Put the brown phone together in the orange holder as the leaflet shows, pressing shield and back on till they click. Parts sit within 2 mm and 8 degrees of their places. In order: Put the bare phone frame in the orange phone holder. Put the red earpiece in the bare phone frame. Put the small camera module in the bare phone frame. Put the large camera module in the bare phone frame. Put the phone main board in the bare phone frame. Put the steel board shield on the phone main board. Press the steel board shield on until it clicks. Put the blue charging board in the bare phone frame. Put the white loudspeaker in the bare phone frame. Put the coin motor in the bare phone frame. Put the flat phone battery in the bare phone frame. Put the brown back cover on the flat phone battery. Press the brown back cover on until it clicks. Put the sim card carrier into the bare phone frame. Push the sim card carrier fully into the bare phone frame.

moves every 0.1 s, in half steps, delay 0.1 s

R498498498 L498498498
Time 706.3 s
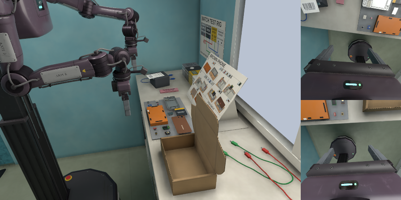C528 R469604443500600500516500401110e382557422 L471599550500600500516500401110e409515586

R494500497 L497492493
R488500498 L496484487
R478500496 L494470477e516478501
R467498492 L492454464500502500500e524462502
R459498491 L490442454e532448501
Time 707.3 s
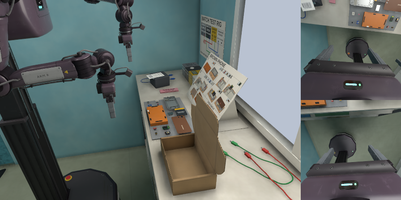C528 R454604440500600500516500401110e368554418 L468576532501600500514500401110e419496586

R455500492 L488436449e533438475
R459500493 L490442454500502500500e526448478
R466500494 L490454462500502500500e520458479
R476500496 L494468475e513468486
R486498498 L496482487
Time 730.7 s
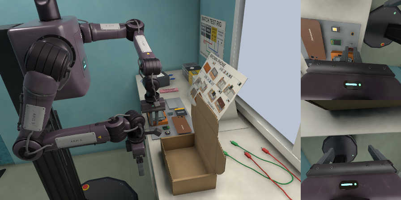C528 R478658416500600500516500401110e392603392 L496642468500600500401500487014e478540531

L493498602e466480577
L492498604e456484582
L491498602500502500500e450486579
L490500596e450486568
L493500588
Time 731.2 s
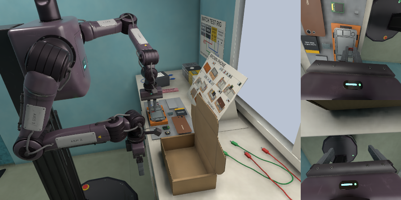C528 R478658416500600500516500401110e392603392 L494641495500600500401500487014e467535553

L493504574
L496514548
L498522522
L499518506
L498508500
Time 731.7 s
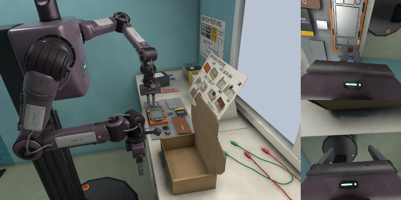C528 R478658417500600500516500401110e392603392 L493644512500600500401500487014e458535563

hold
hold
hold
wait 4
L500498498
hold
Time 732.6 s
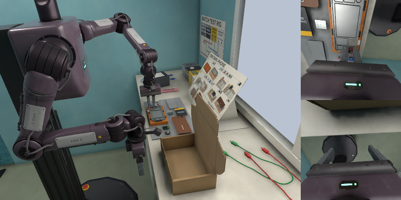C528 R478658416500600500516500401110e392603392 L493645512500600500401500487014e458535563

hold
L498500500
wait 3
L498498500500502500506
hold
L498498498500500500500
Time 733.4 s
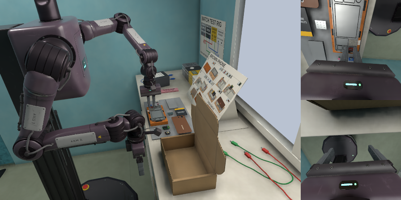C528 R478658416500600500516500401110e392603392 L493645512500600500401500488014e458535563

hold
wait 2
L500496500
L500492500500500500480
hold
L498498498
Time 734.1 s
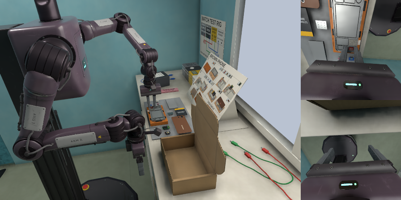C528 R478658416500600500516500401110e392603392 L493644512500600500401500488020e458535563

hold
hold
hold
hold
L498502500
L498504500
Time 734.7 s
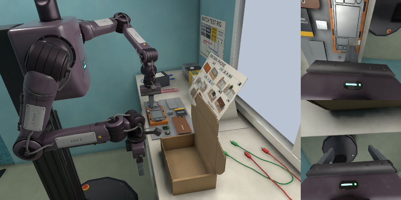C528 R478658416500600500516500401110e392603392 L493644512500600500401500488000e458535563

L498504500
L500504498
hold
L498502500
hold
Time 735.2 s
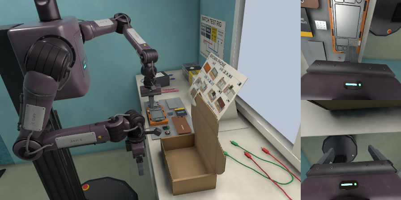C528 R478658416500600500516500401110e392603392 L493645512500600500401500488000e459536563

hold
L498494500
L499488496
L499478480
L501474460500500500510
L504482432500500500507e537492462
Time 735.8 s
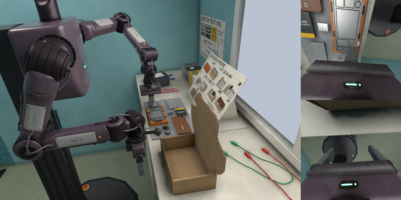C528 R478658417500600500516500401110e392603392 L493642509500600500401500488000e459535562

L505494412500500500509
L505498401
L503498399500500500507
L505498397
L505498399500500500513e544510412
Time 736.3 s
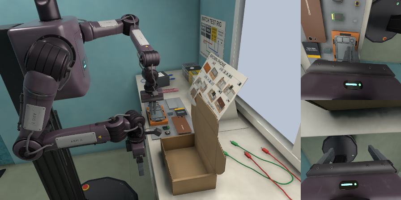C528 R478658416500600500516500401110e392603392 L495641484500600500401500488005e471536547

L505500401
L506500406
L503508421
L502518440
L500526465
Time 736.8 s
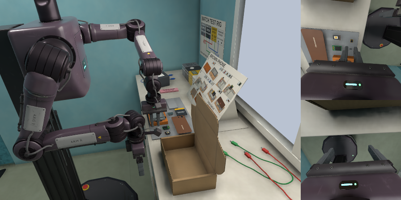C528 R478658416500600500516500401110e392604392 L497642459499600500401499488017e480540524

L499528492
L498518502
L498508502
L498502502
hold
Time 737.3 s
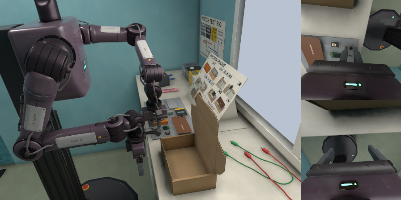C528 R478658416500600500516500401110e392604392 L497647456500600500401500488017e481544519

hold
hold
hold
L500498502
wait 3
L498502502500498500500
L498504502
L498506502500498498500
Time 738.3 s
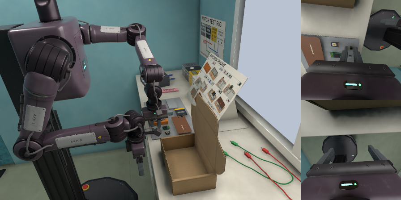C528 R478658416500600500516500401110e392604392 L497648456500600500401500487017e481545519

L498506502500498498500
L496504501500498500500
L498502502
hold
hold
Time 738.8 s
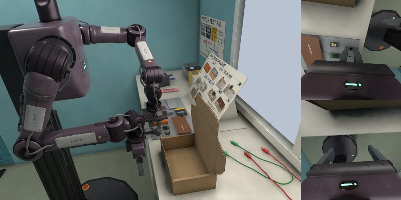C528 R478658416500600500516500401110e392604392 L497649456500600500401500486017e480546519

hold
L498498500500500500492
hold
hold
L498500502
L498500502500500500497
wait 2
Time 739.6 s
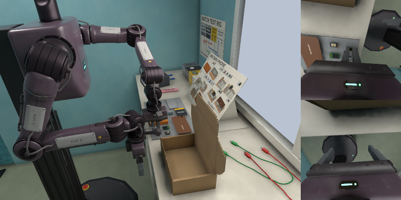C528 R478658416500600500516500401110e392604392 L497649456500600500401500486009e481546519

hold
L498492500
L498482502
L498464510e499476516
L498454522e497468528
L501466553e491470551
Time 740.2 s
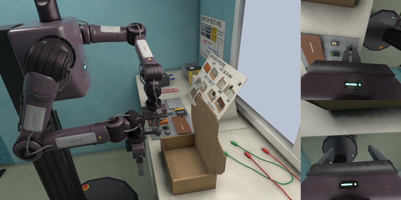C528 R478658416500600500516500401110e392603392 L497645457500600500401500486009e481543521

L500486585e484480572
L499494601e473486587
L498496603500502500500e467484584
L498500603e462486579
L501500602e459488574
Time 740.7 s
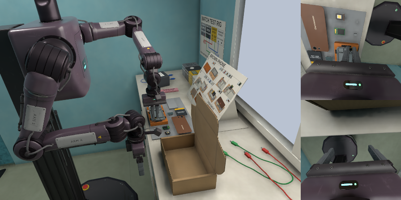C528 R478658416500600500516500401110e392603393 L497640479500600500401500486009e475537540

L501500600500502500500e456488569
L500500595e455486561
L499500589
L499504575
L498514546
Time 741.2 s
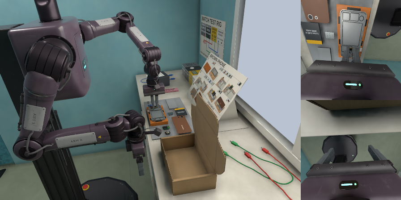C528 R478658416500600500516500401110e392603392 L498641506500600500401500487009e462533559

L499520520
L499516504
L500508498
L498502498
hold
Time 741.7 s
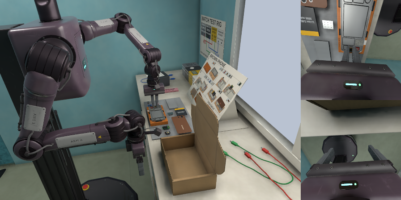C528 R478658416500600500516500401110e392603392 L498645513500600500401500487009e460535562

hold
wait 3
L500498498
hold
L498498498
hold
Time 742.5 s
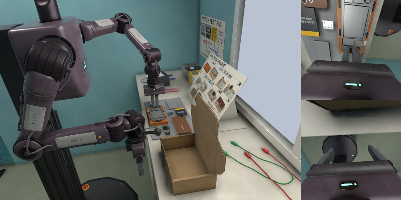C528 R478658416500600500516500401110e392603392 L498645512500600500401500487009e460535562

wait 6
L498498500500502500506
hold
hold
hold
hold
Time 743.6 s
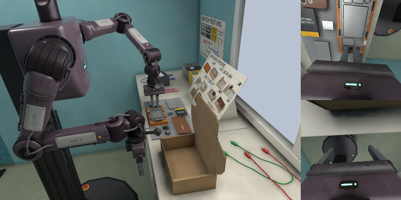C528 R478658416500600500516500401110e392603392 L498645512500600500401500488015e460535562

hold
L496496497
L497492495500498500485
hold
hold
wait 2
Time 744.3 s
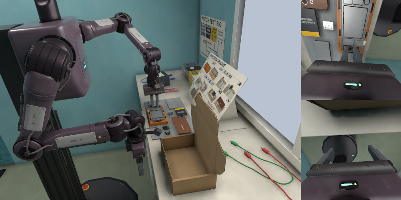C528 R478658416500600500516500401110e392603392 L498644512500600500401500487008e460535562

hold
hold
L498502500
L498504500
L498506500
L500506500
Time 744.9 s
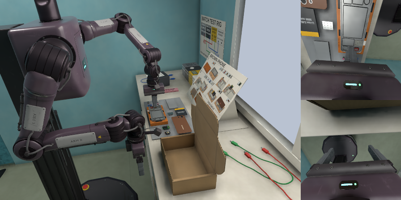C528 R478658416500600500516500401110e392603392 L498645512500600500401500487000e460535562

hold
hold
L498494500
L498486502500500498510
L490476521500502498507
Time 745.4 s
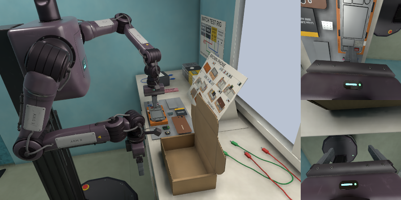C528 R478658416500600500516500401110e392603392 L498645512500600500401500487000e460536562

L478474543500502500514
L466484567e448482542
L461496583500502500516e433494549
L464506579500504500500e434512543
L468516566e441526537
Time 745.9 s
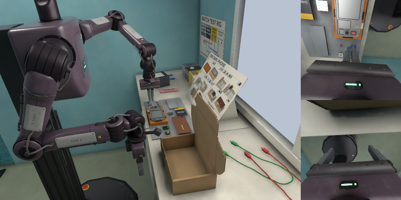C528 R478658416500600500516500401110e392603392 L492640526500600500401500489004e447532571

L479526537
L492530513
L500522500
L500508498
hold
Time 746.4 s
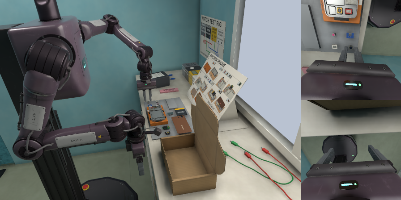C528 R478658416500600500516500401110e392603392 L487647536500600500401500490021e440537576

hold
hold
hold
L498502498
L498504498500498500500
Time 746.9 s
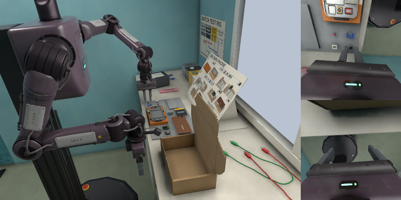C528 R478658417500600500516500401110e392603392 L487647536500600500401500490021e440537576

L498506498
L498506498500498500500
L498504498500498500500
L498502498500498500500
hold
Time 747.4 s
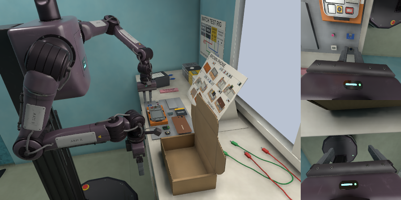C528 R478658416500600500516500401110e392603392 L487649536500600500401500488021e440538575

hold
hold
L498498498500500500490
hold
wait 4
L498498500500500500497
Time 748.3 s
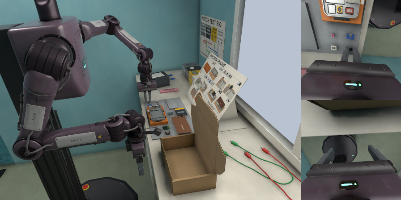C528 R478658416500600500516500401110e392603392 L487649536500600500401500488013e440538575

hold
hold
hold
L498492498
L498484498
L501468494
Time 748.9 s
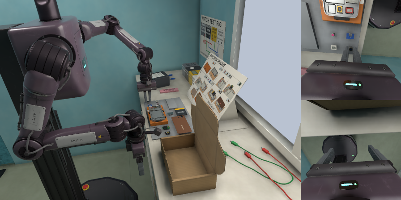C528 R478658417500600500516500401110e392603392 L487648536500600499401500488012e440538576

L506458489
L522464465
L535480439502500500500
L545490427e572500458
L547498425e574500450
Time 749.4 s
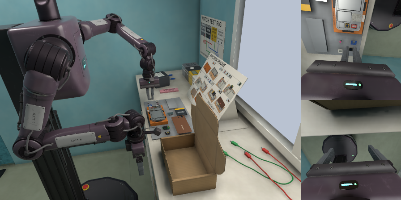C528 R478658417500600500516500401110e392603392 L493641526500600500401500488012e445536573

L542502434e563504450
L529506448
L515514470
L506518489
L501514496
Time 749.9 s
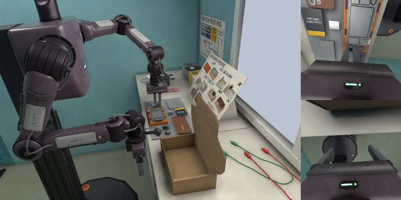C528 R478658416500600500516500401110e392603392 L502643513500600500401500488012e460537562

L498508500
hold
hold
hold
L498498500500500500506
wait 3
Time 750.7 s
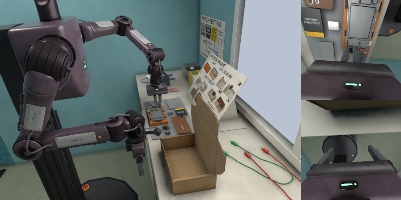C528 R478658416500600500516500401110e392603392 L502645513500600500401500488012e460539561

hold
hold
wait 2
L499494496
L497492495500500500482
L497494495
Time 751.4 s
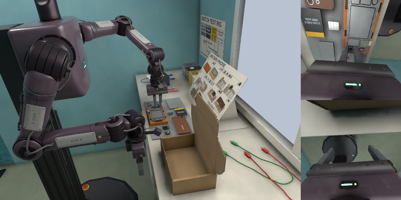C528 R478658416500600500516500401110e392603392 L502644513500600500401500488018e460539561

L496496497
hold
hold
hold
hold
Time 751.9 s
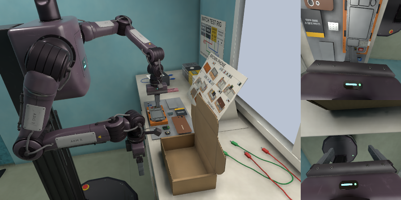C528 R478658416500600500516500401110e392603392 L502644512500600500401500488000e460538561

L498502500
L498504500
L498506500
L498506500
hold
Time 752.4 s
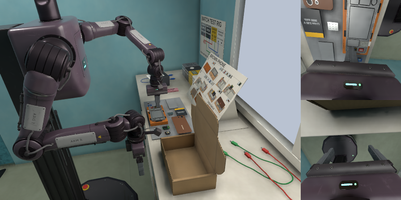C528 R478658416500600500516500401110e392603392 L502645512500600500401500488000e460539561

hold
L498494498
L499486496500500500510
L502478478500500498507
L505474456500500498511
L510482429e540496454
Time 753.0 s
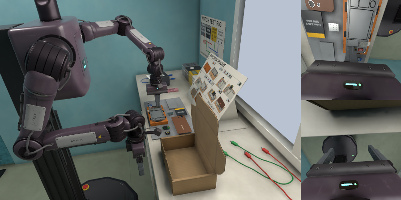C528 R478658416500600500516500401110e392603392 L502643511500600500401500488000e461538561

L512494409500500500511e552504436
L513498399e551508428
L512498396500500500524
L513498399
L512500405
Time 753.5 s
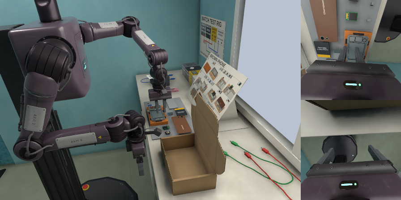C528 R478658416500600500516500401110e392604393 L506641486500600500401500488031e473539544

L510510417
L507520434
L504526462
L500528490
L498520502
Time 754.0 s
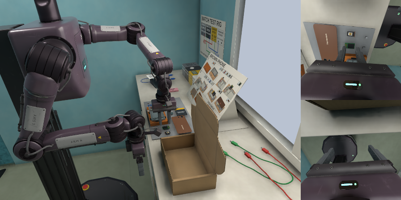C528 R478658416500600500516500401110e392604393 L509645466500600501401500488031e479544526

L498508502
hold
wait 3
L498500502
hold
hold
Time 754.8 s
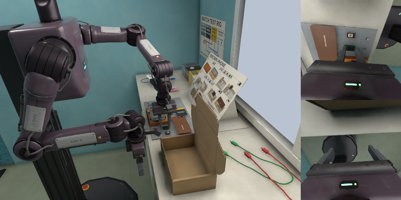C528 R478658416500600500516500401110e392604393 L509648466500600500401500488031e479546526

L498498502
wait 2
L498500502
L498504500
L498506500
L498504500
L498504502
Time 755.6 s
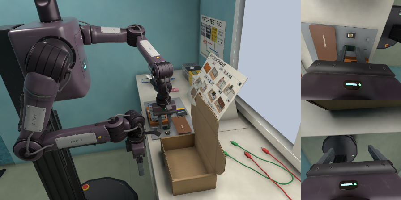C528 R478658416500600500516500401110e392604393 L509649466500600500401500488031e479547526

hold
hold
L498500500
hold
hold
L498498502500500500490
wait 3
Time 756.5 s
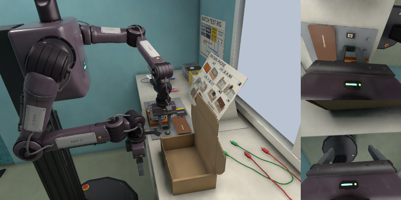C528 R478658416500600500516500401110e392604393 L509649466500600500401500488031e479547525

hold
L498500500500498500497
hold
hold
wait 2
L498492502
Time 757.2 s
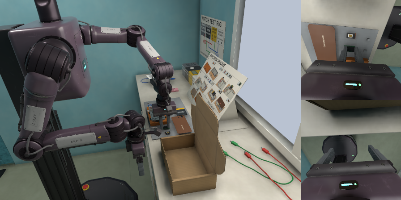C528 R478658416500600500516500401110e392604393 L509649466500600500401500487022e479547525

L498482502e502482500
L497466506e501474508
L495454515
L490464549
L482482578
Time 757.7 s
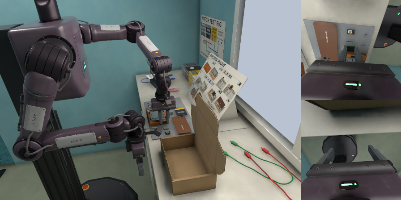C528 R478658416500600500516500401110e392603392 L508642469500600500401500487022e479543528

L478494594
L477498598
L477500596e459484574
L478500590
L482500580
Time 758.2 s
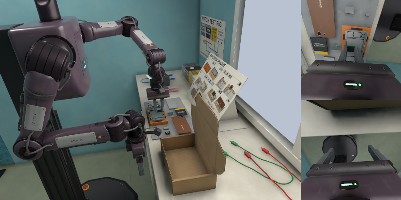C528 R478658416500600500516500401110e392603392 L502641495500600500401500487022e470539549

L485506566
L489514541
L495522517
L497516504
L500506498
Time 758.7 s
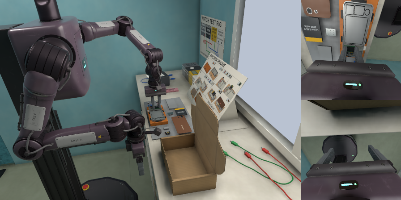C528 R478658416500600500516500401110e392603392 L500644508500600500401500487022e462539560

hold
L498500500
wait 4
L498498498
hold
hold
hold
L498498498500502500506
